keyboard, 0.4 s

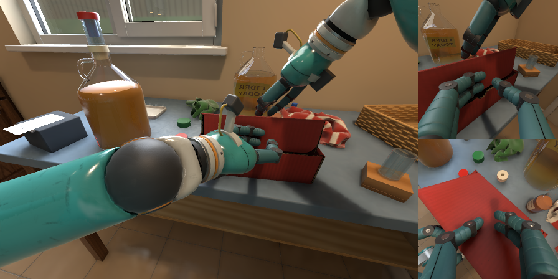R 128 140 358, -35 84 41, 76 0 65, 18, tips 0 -17 145, 12 18 147, -12 18 146. L 106 174 275, 72 24 65, 67 0 -74, 12, tips 0 15 146, 12 -13 146, -12 -15 147. Base. Head 12 32. Camera 286, 0 53 85, 100 0 0

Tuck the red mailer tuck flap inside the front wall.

R> a1 f11 s10 i2 e2 j1 z4 thumb 0 -2 0 L> s2 z3 index 0 -2 0
